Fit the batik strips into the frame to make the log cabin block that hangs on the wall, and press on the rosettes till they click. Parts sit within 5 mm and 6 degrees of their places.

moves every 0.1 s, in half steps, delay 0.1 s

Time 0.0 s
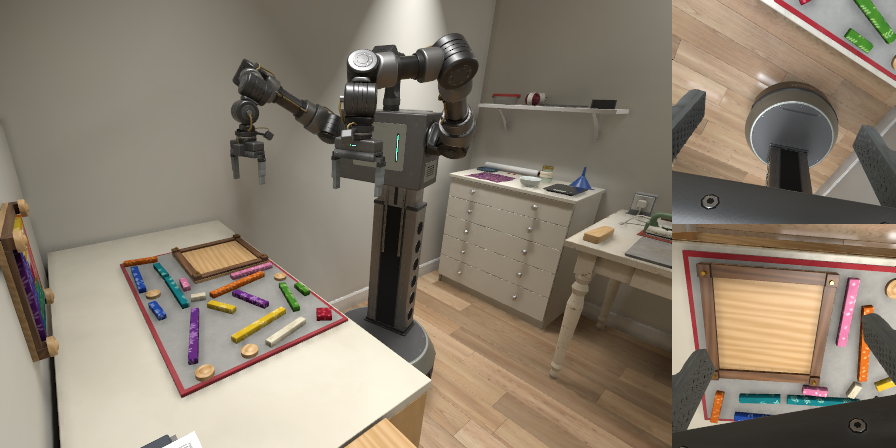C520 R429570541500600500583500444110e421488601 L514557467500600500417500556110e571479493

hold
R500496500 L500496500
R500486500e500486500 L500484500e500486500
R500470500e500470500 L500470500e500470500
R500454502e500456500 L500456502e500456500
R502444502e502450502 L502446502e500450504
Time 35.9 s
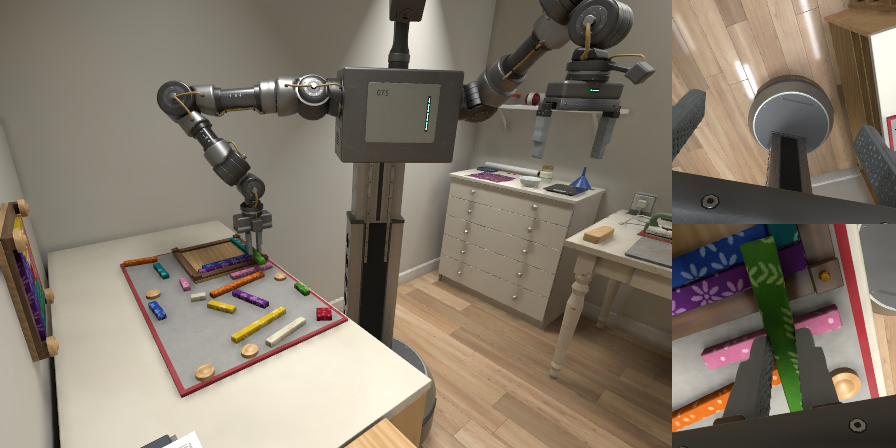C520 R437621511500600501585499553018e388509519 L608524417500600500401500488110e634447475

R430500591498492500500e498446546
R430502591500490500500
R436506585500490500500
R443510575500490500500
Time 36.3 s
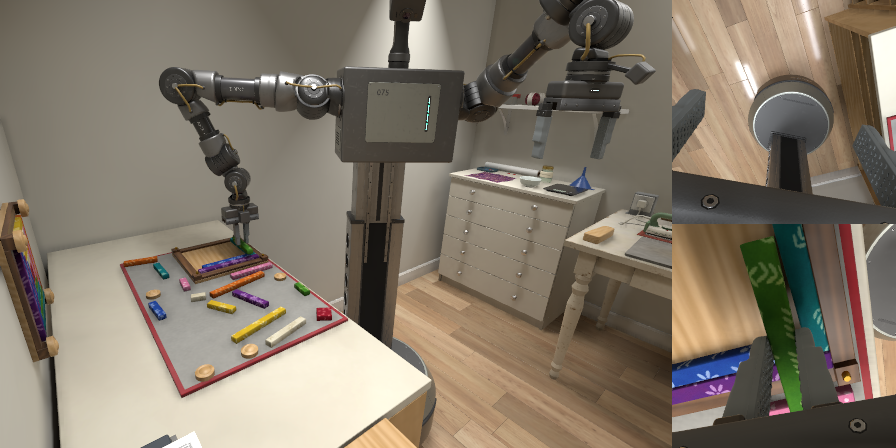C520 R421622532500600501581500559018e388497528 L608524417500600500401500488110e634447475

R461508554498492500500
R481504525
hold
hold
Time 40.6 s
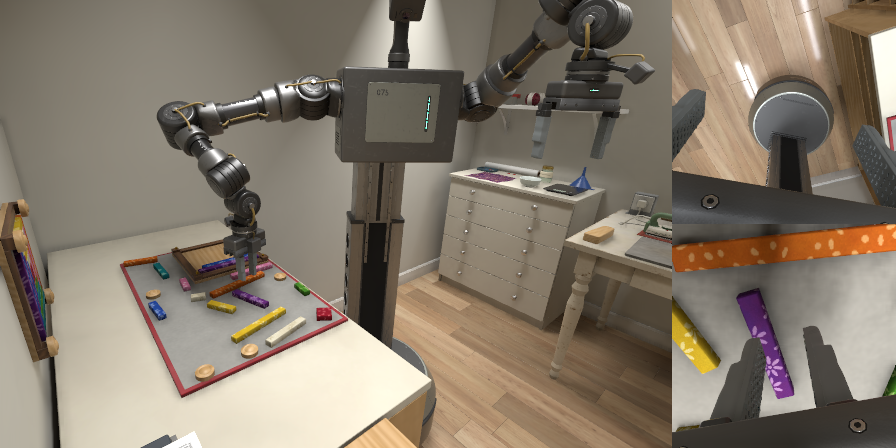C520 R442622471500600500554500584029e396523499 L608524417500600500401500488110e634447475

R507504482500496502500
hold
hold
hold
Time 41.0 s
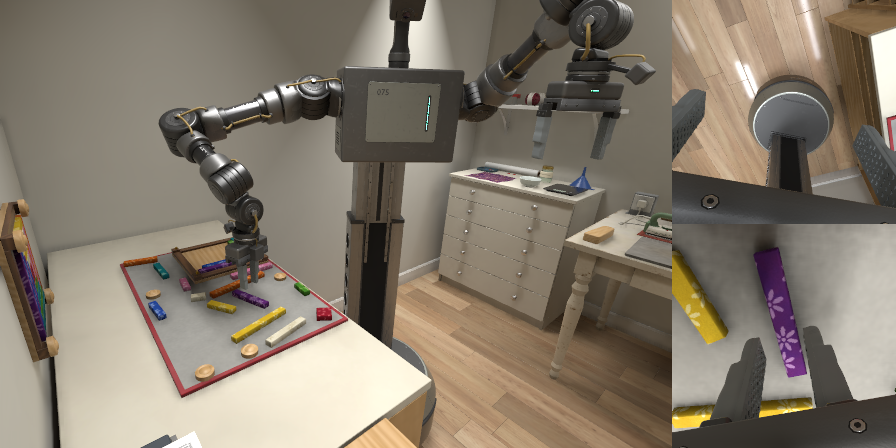C520 R444623464500600501550500586029e399526494 L608524417500600500401500488110e634447475

hold
hold
hold
R498500502
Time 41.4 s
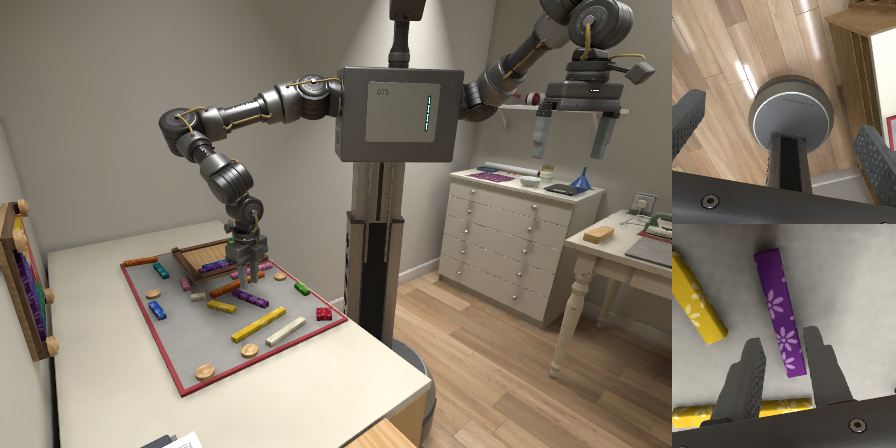C520 R444623464500600500550500586029e399526494 L608524417500600500401500488110e634447475

hold
hold
hold
R500526500
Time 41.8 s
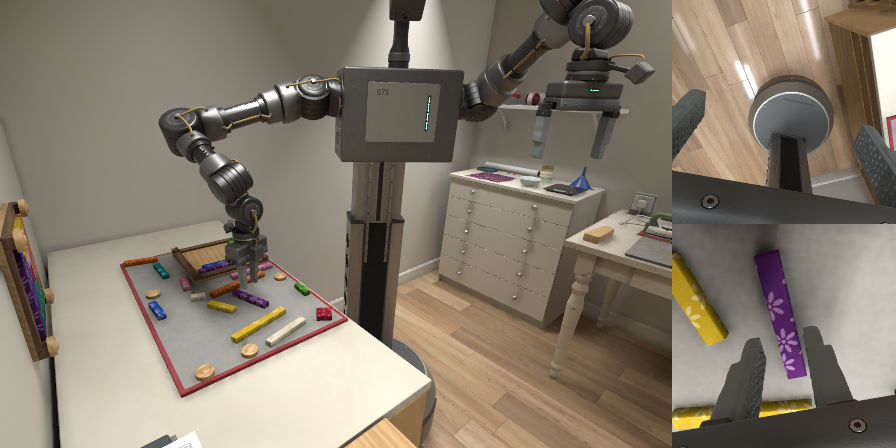C520 R444623465500600500550500586029e399526494 L608524417500600500401500488110e634447475

R500552500
R500554502
R500536500
R500518500
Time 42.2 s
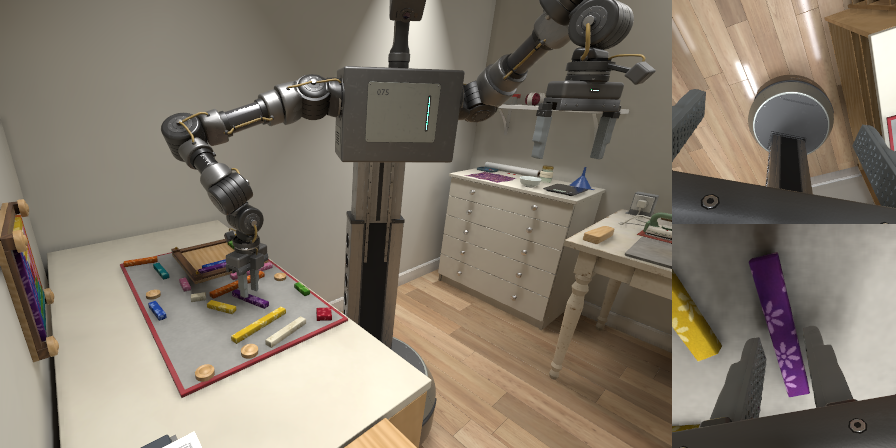C520 R444631464500600501550500586029e400530494 L608524417500600500401500488110e634447475

hold
hold
hold
hold
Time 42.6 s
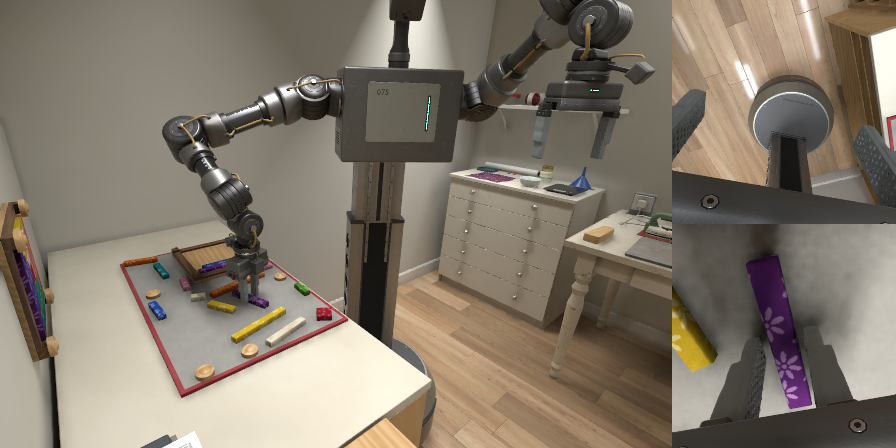C520 R444633464500600500550500586029e401531493 L608524417500600500401500488110e634447475

R500500500500500500470
hold
hold
hold
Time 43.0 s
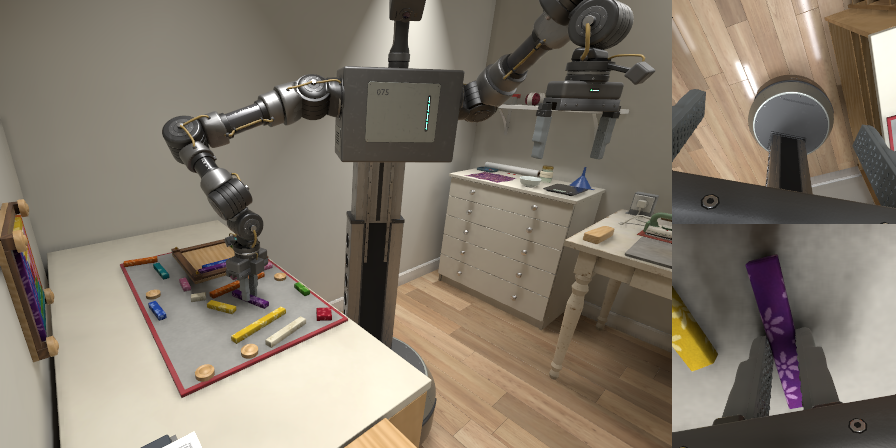C520 R444633464500600500550500586019e401531493 L608524417500600500401500488110e634447475

R500480504
R496444508
R483430527500488498500
R467446558500466498500
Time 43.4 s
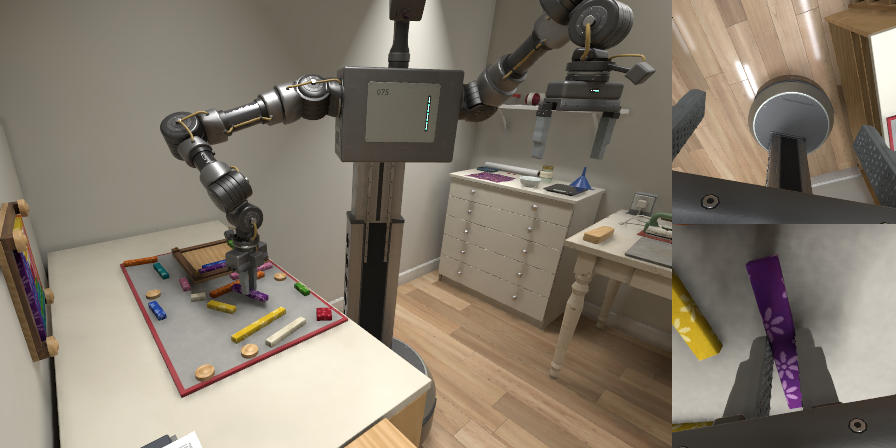C520 R443626465500600500550500587018e399529494 L608524417500600500401500488110e634447475

R452472582500450500500
R444488593500444500500
R441496597500442500500
R443500597500442500500
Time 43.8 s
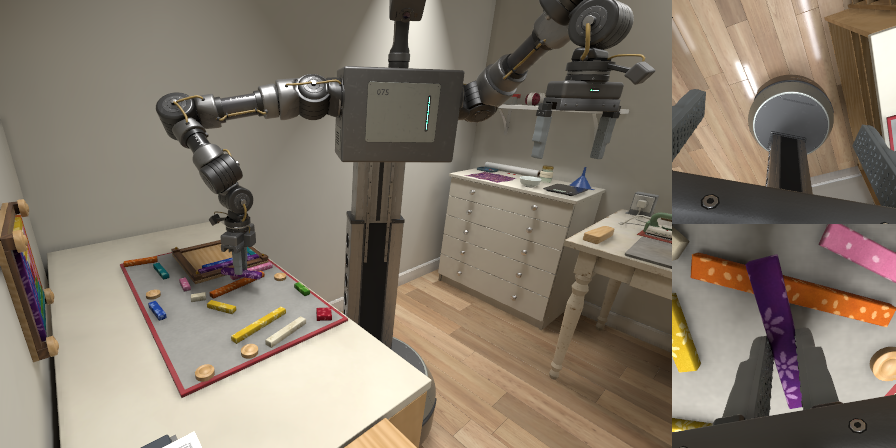C520 R433621481500600500519500598018e392517507 L608524417500600500401500488110e634447475

R442500595500442500500
R442498595500442500500
R443500597500442500500
R443504597500442500500
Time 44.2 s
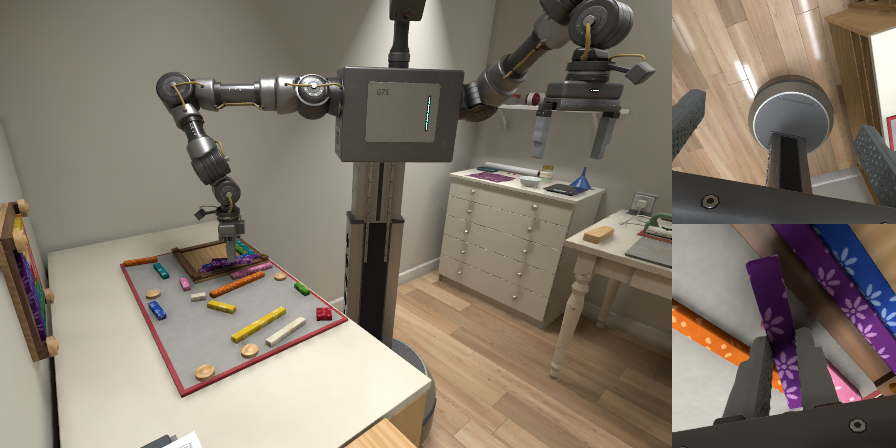C520 R421621500500600500479500598018e388504520 L608524417500600500401500488110e634447475

R446508589500442498500e500458534
R454510576500442498500e501476524
R468508552500454500500
R485504527
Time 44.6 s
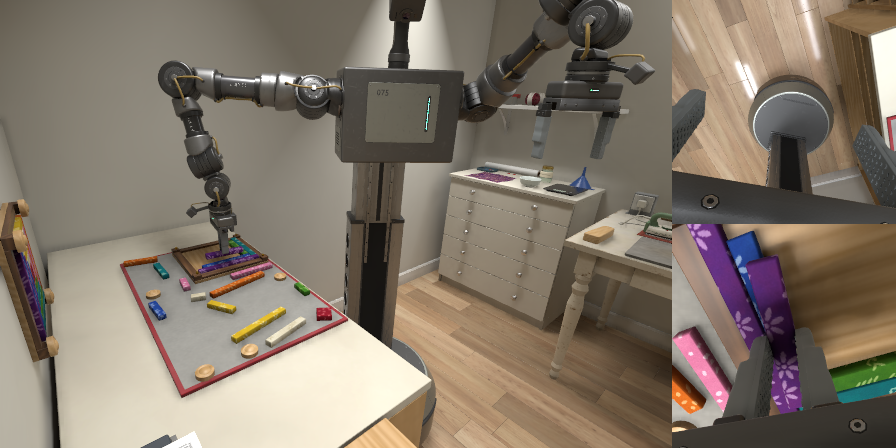C520 R411623517501600500443500582018e388495527 L608524417500600500401500488110e634447475

R496502506
hold
R500500500500500500500
hold
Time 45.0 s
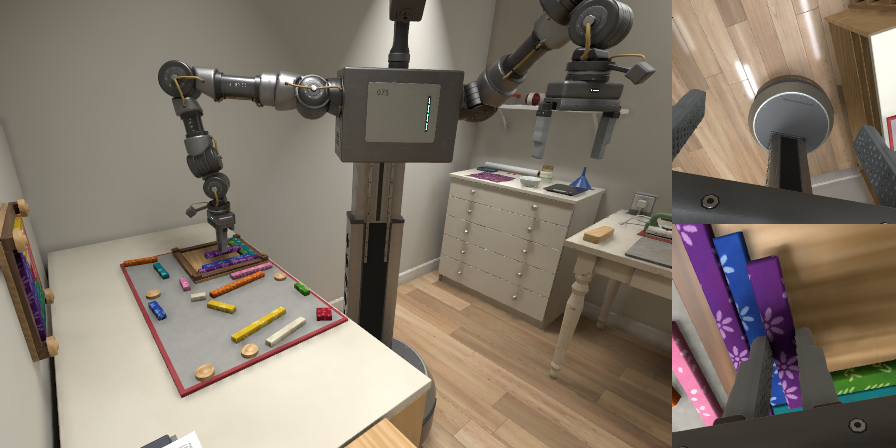C520 R410623519500600500438500579018e388494527 L608524417500600500401500488110e634447475

hold
R502510500
R502522500
R502528500
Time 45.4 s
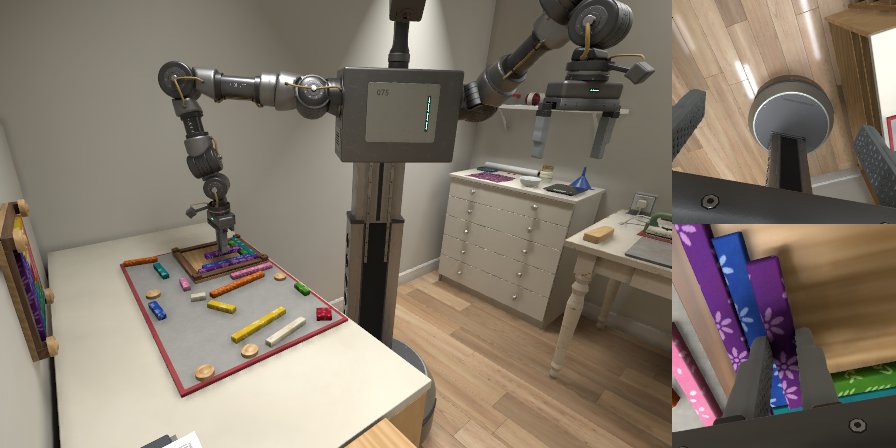C520 R410624519500600500438500579018e388495527 L608524417500600500401500488110e634447475

R500526500
R502520500
R506512500
hold
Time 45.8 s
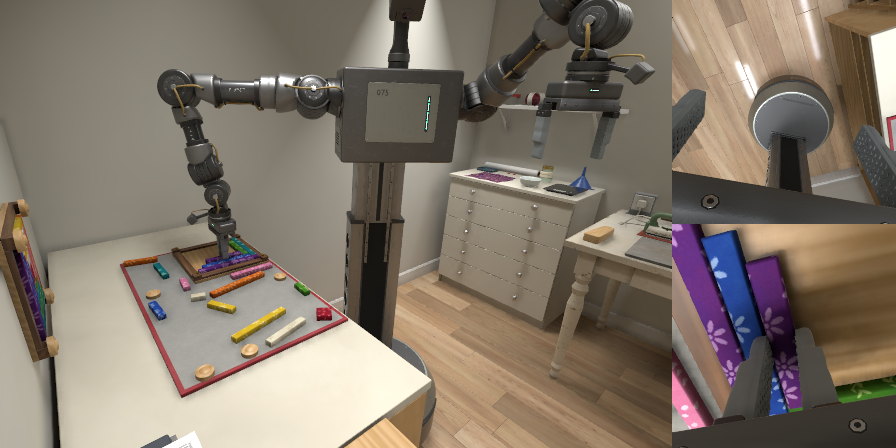C520 R410629519500600500438500579018e388500525 L608524417500600500401500488110e634447475

hold
hold
R500500500500498500511
hold
hold
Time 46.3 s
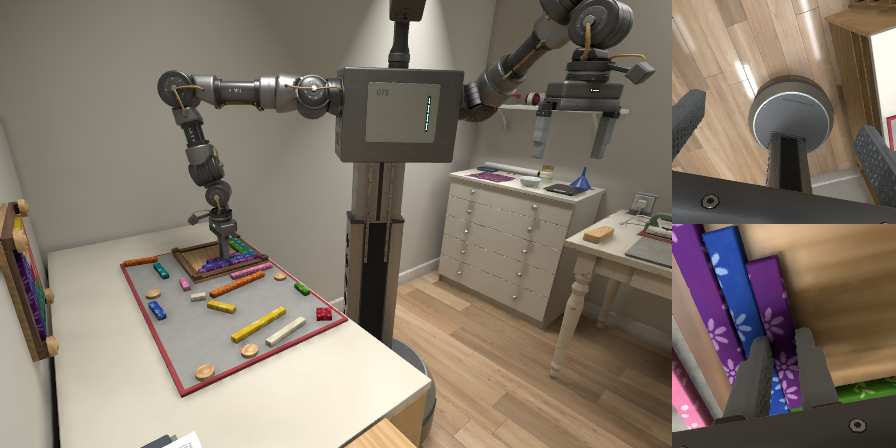C520 R411630519500600500438500579022e388500524 L608524417500600500401500488110e634447475

hold
R500494500500502500500
R494472496500506500500
R486450495500514500500
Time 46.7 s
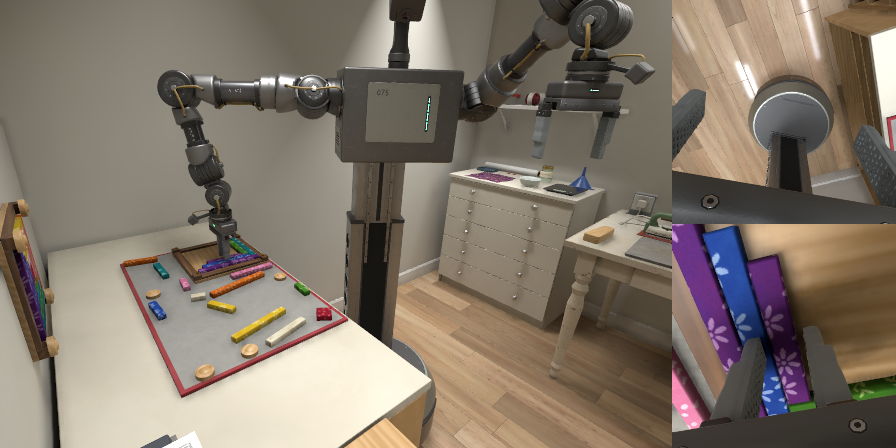C520 R411629519500600500438500579029e388500524 L608524417500600500401500488110e634447475

R467454490500532500500
R451472484500550500500
R439490477500558500500
R433496475500560500500
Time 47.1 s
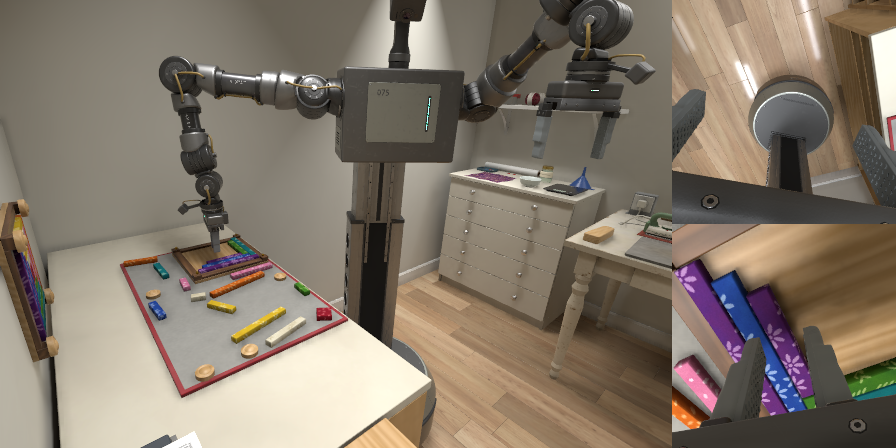C520 R403621516500600500460500592029e388492528 L608524417500600500401500488110e634447475

R433500475500560500500
R433500477500560500500
R435500477500560500500
R433498477500560500500
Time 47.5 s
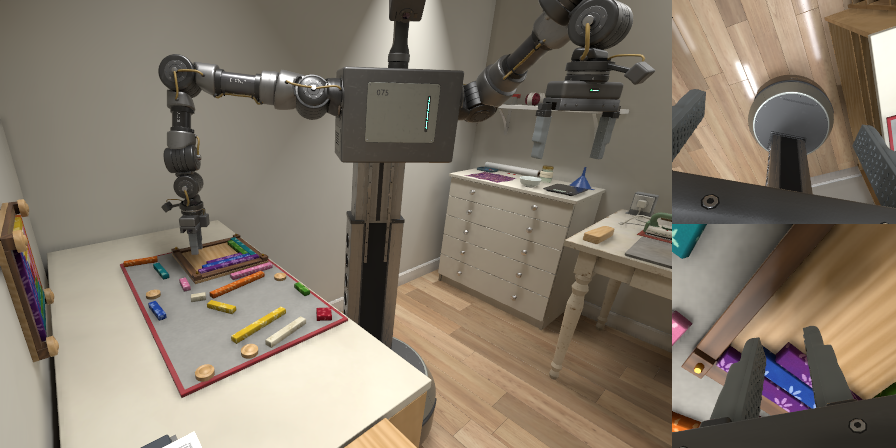C520 R390621511501600500500500600029e388491528 L608524417500600500401500488110e634447475

R433500477500562500500
R433500475500562500500
R433504475500560502500
R433504477500560502500
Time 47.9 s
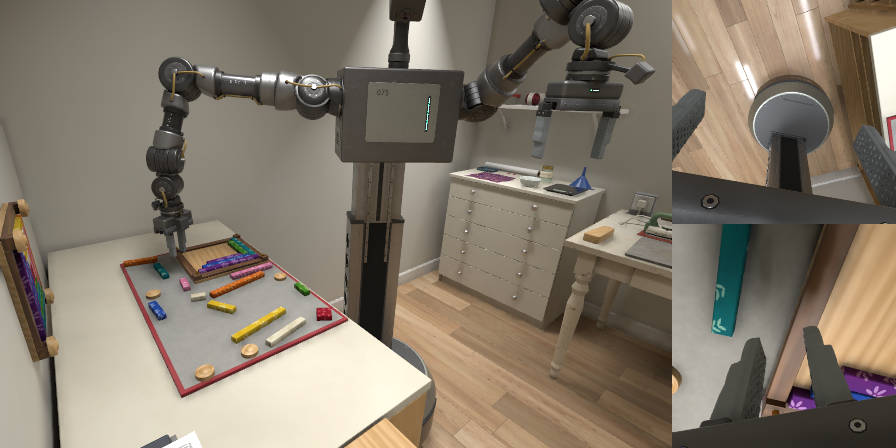C520 R377621506501600500541499591029e388493528 L608524417500600500401500488110e634447475

R443508481500560502500
R455510484500556500500
R474508491500536500500
hold
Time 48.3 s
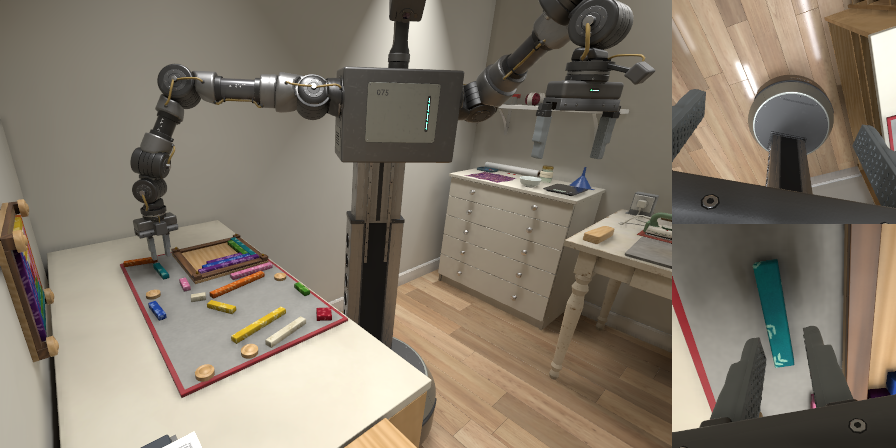C520 R366623502501600500573499568029e388498525 L608524417500600500401500488110e634447475

R498500500
R500498500500500502500
hold
hold
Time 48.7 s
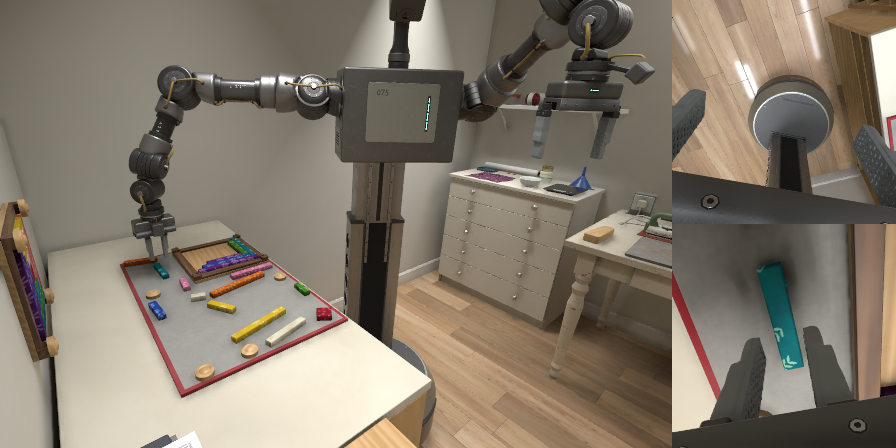C520 R365623502500600500575500566029e388499524 L608524417500600500401500488110e634447475

hold
R500528500
R498552500
R500556500
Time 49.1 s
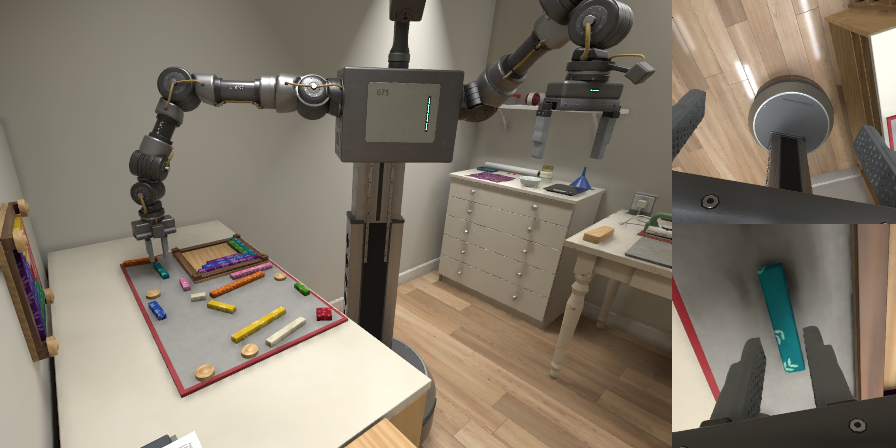C520 R365626501500600500575500566029e388500524 L608524417500600500401500488110e634447475

R498538500
R500518500498500500500
hold
hold
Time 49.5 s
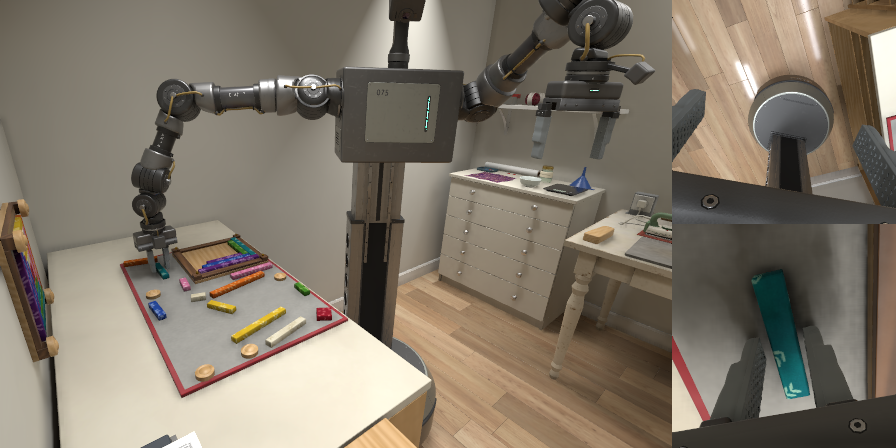C520 R365633501500600500575500566029e388507520 L608524417500600500401500488110e634447475

hold
R500500500
R500502500500500500470
hold
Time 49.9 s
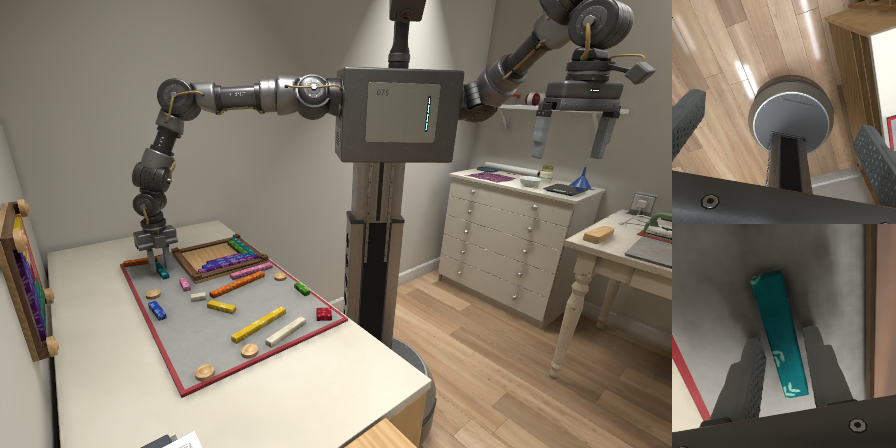C520 R365633501500600500575500566029e388507520 L608524417500600500401500488110e634447475

hold
hold
R502478502
R508444506
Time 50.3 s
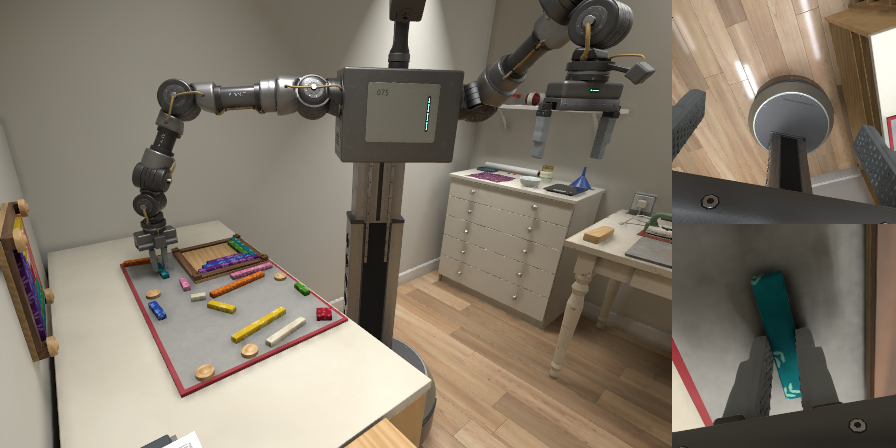C520 R365633502500600500575500566018e388507520 L608524417500600500401500488110e634447475

R523428517500502500500e496436544
R550446538
R571472553
R579490562500502500500
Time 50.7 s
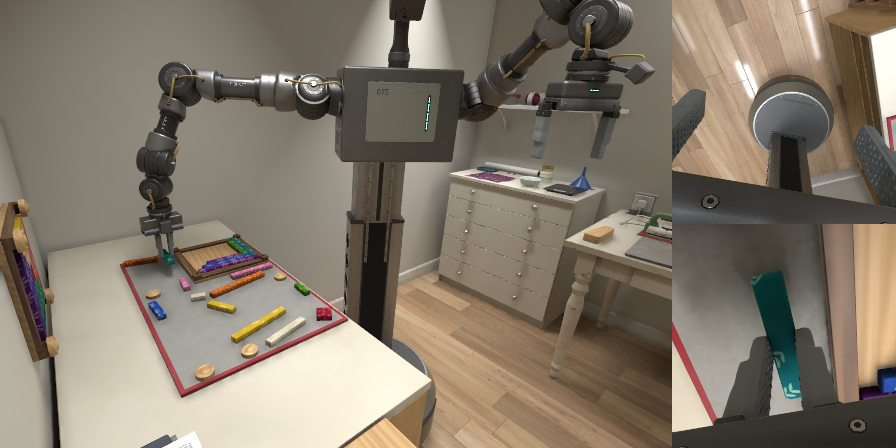C520 R371622507500600500576500565018e388496528 L608524417500600500401500488110e634447475

R579498562
R581500562502504498500
R581500562
R581498562
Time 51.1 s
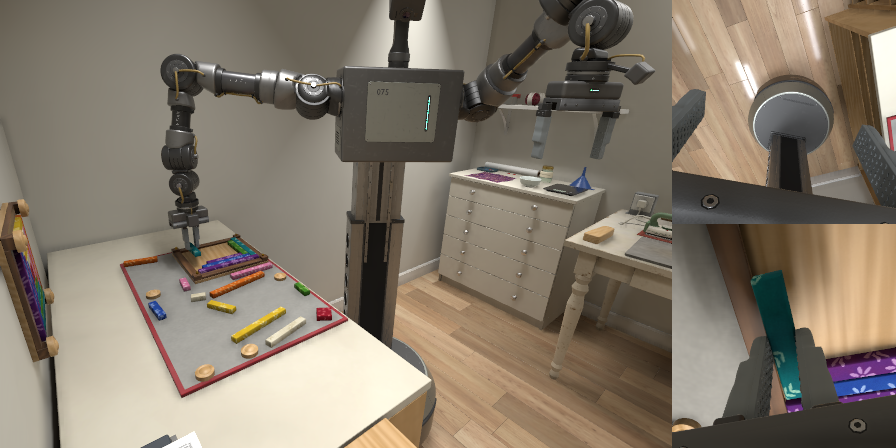C520 R387621519500600500577500564018e388490532 L608524417500600500401500488110e634447475

R581500564500502500500
R581504564
R577508558500502498500
R564510551500502498500
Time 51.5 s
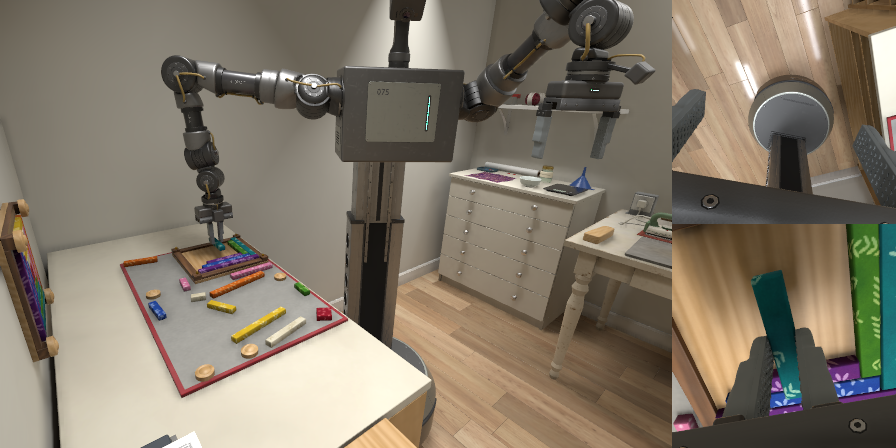C520 R403622532500600500578500563018e388490533 L608524417500600500401500488110e634447475

R544510534
R523506517500502500500
hold
hold
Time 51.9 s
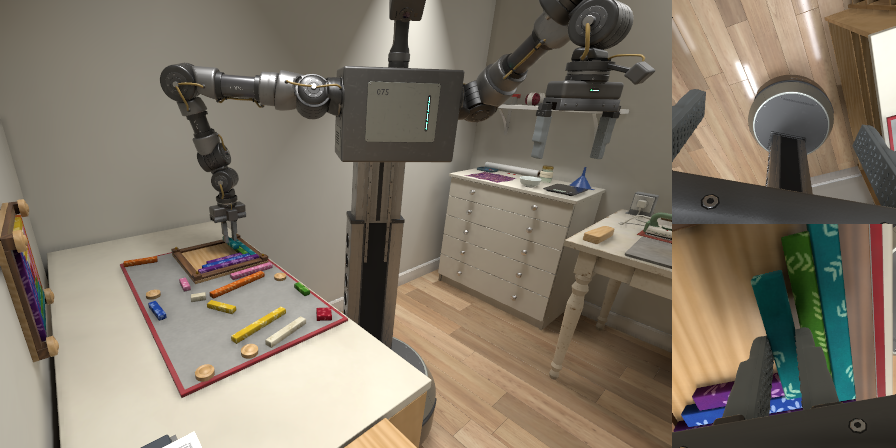C520 R410623538500600500579500562018e388494531 L608524417500600500401500488110e634447475

R500500500
hold
R500510502
R500522502
R500528500
R500528500
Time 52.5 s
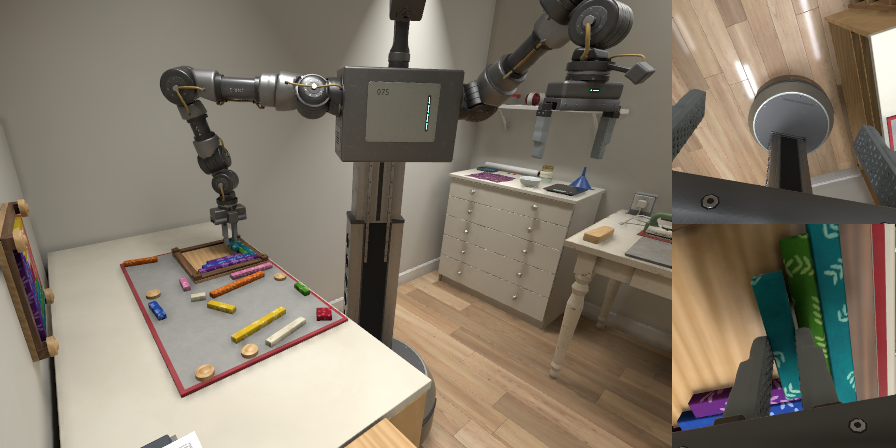C520 R410626538500600500579500562018e387496529 L608524417500600500401500488110e634447475

R504520500
R506510500
R506502500
hold
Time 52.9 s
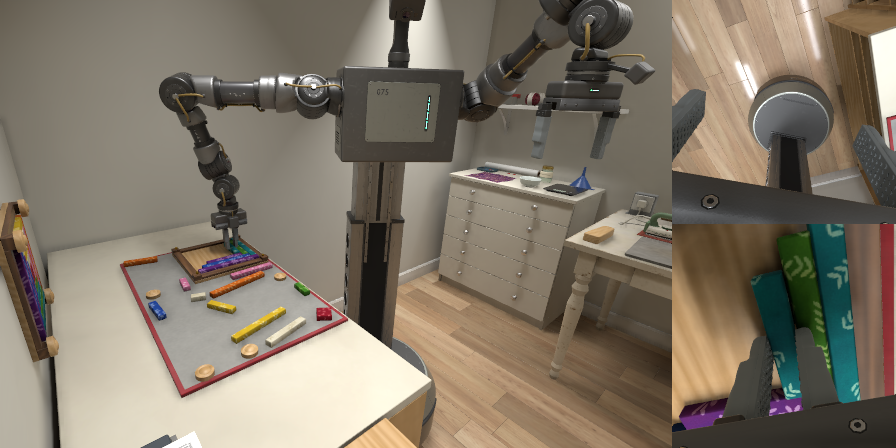C520 R411629538500600500579500562018e387501527 L608524417500600500401500488110e634447475

hold
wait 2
R500500500500500500511
hold
hold
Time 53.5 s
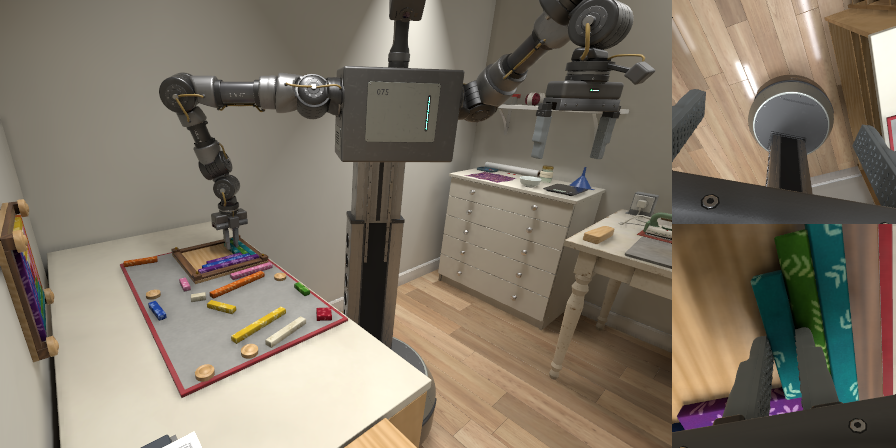C520 R411629538500600500579500562018e387501527 L608524417500600500401500488110e634447475

hold
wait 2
R500488496
R497462484500498500500e501454516
R490450462e503438520
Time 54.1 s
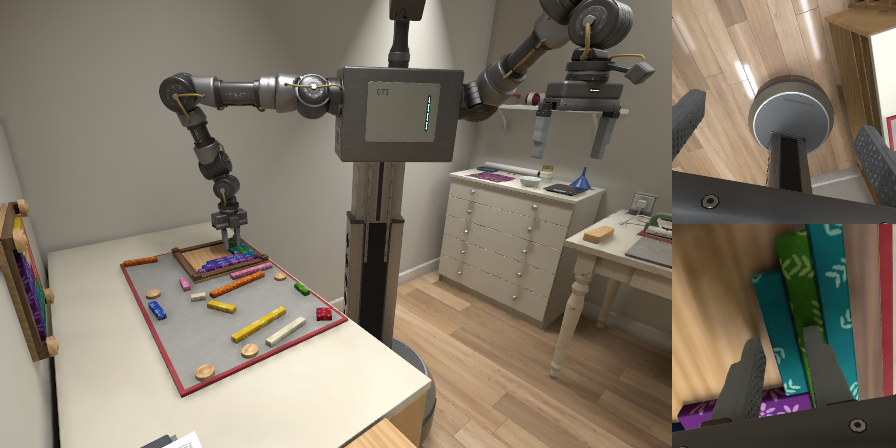C520 R411629538500600500579500562029e387501527 L608524417500600500401500488110e634447475

R481460431
R473480405500498500500
R467492389500496500500
R464500384
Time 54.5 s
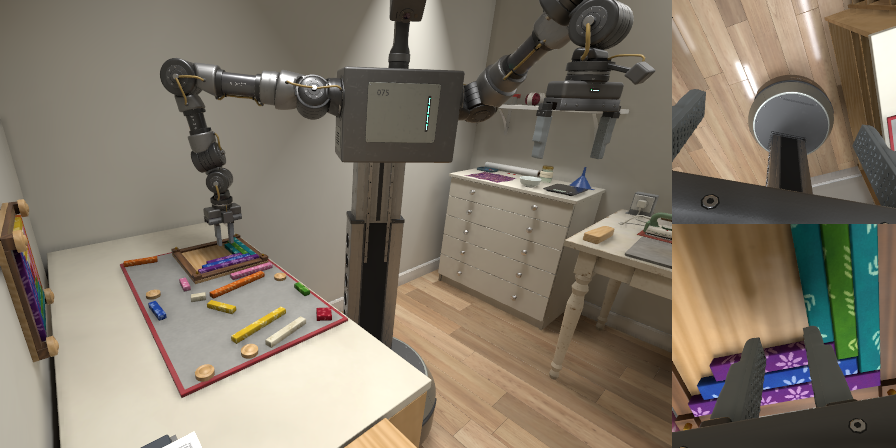C520 R409622529500600500578500563029e388491530 L608524417500600500401500488110e634447475

R466502383500498500500
R469500385500498500500
R469498385500496500500
R469500385
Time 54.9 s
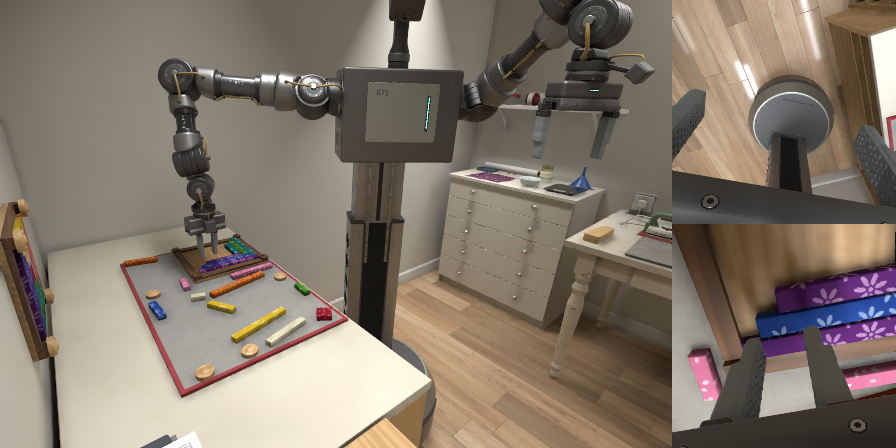C520 R402621503501600500576500564029e388495526 L608524417500600500401500488110e634447475

R468500383500498502500
R466500383500498502500
R466500383500496500500
R467502385
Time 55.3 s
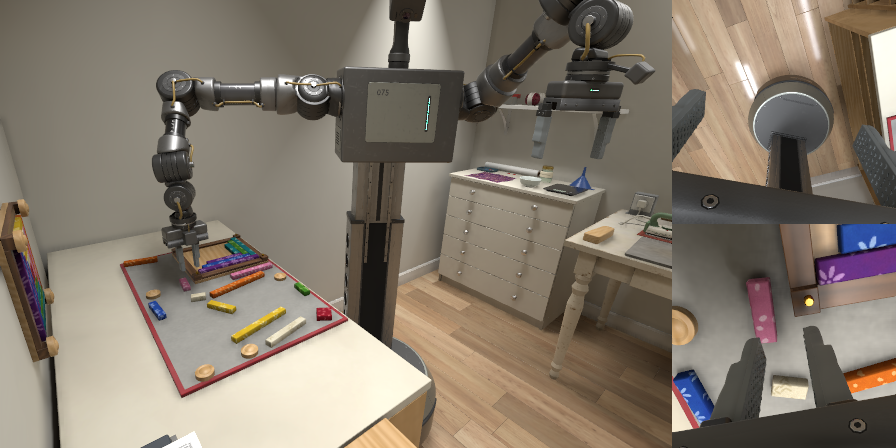C520 R396621480500600500575500566029e388504519 L608524417500600500401500488110e634447475

R469504385
R471506393500496502500
R475510405e529548427
R481510431
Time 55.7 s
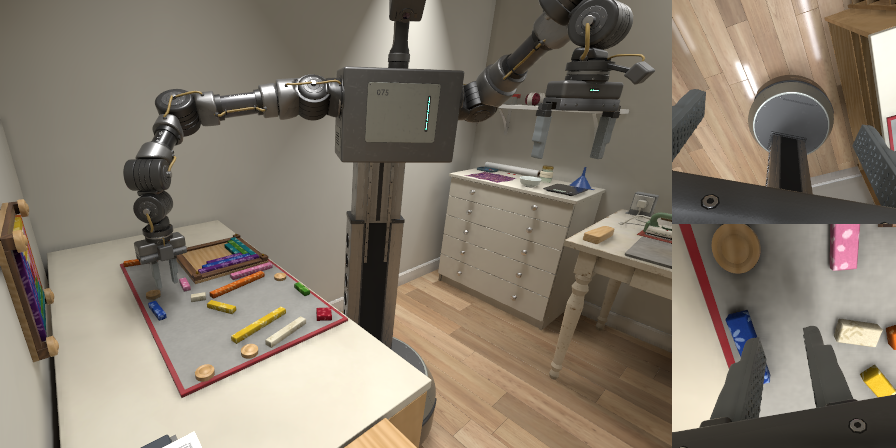C520 R390622457501600500574499568029e392516506 L608524417500600500401500488110e634447475

R490504464498498502500
hold
hold
hold
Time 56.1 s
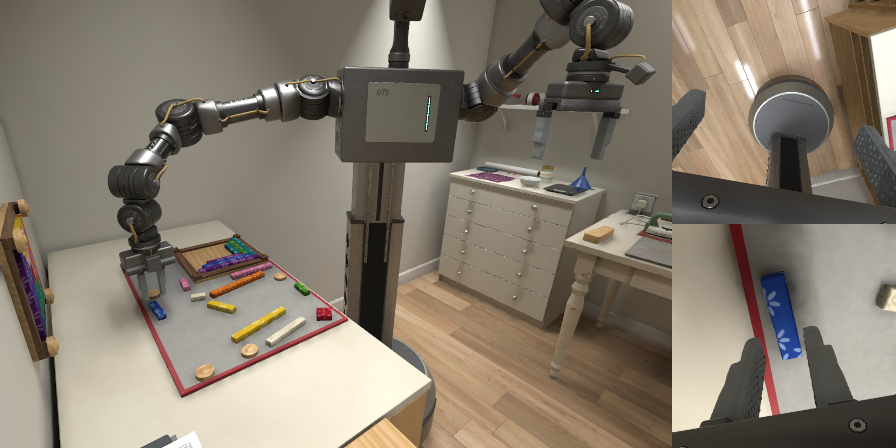C520 R388623448500600500573500569029e395520498 L608524417500600500401500488110e634447475

hold
hold
R498530500
R498554500500502500500
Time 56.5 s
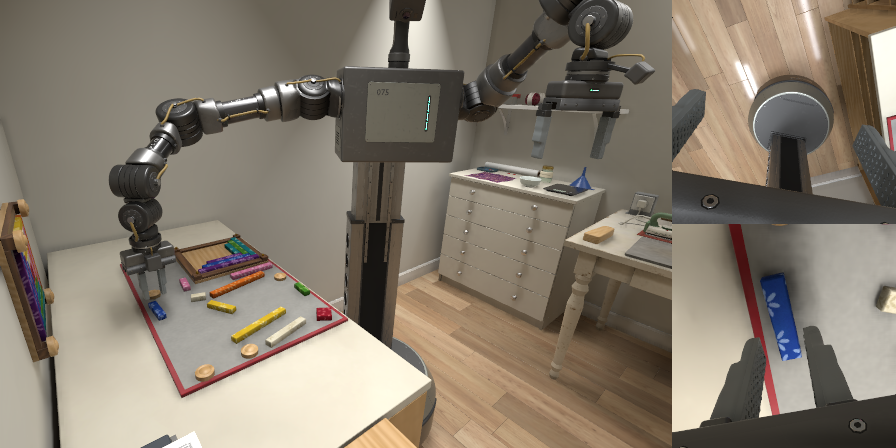C520 R387623448500600500573500569029e395520499 L608524417500600500401500488110e634447475

R500556500
R500536498
R500518500
hold
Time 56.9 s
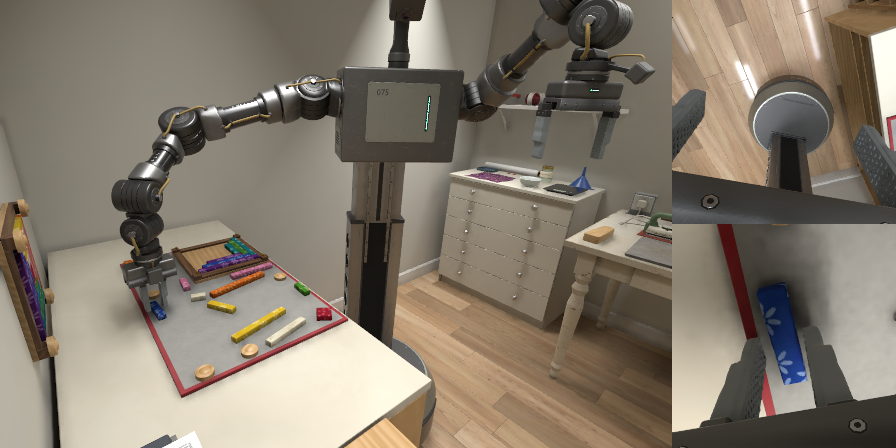C520 R387633448500600500573500568029e398526496 L608524417500600500401500488110e634447475

hold
hold
hold
R500500500500500500470
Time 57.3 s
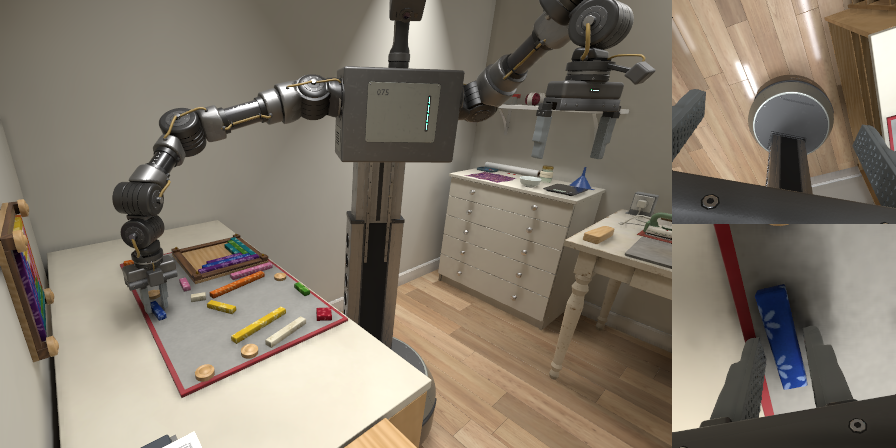C520 R387633448500600500573500568029e398526496 L608524417500600500401500488110e634447475

hold
hold
hold
hold
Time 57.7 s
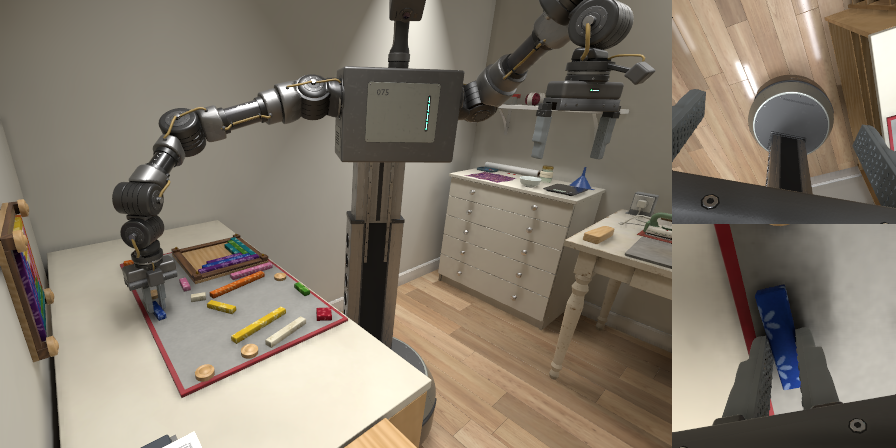C520 R387633448500600500573500568018e398526496 L608524417500600500401500488110e634447475

hold
R500480504
R502444510
R510428532500488500500
R519444565500464500500
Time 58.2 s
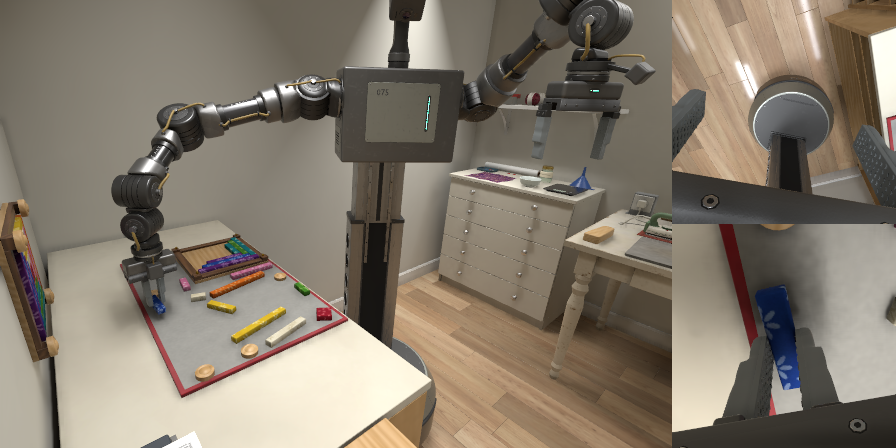C520 R387627449500600500573500569018e396523498 L608524417500600500401500488110e634447475

R529472595502446500500
R531488609500440498500
R531498611500438498500
R531500611500438498500
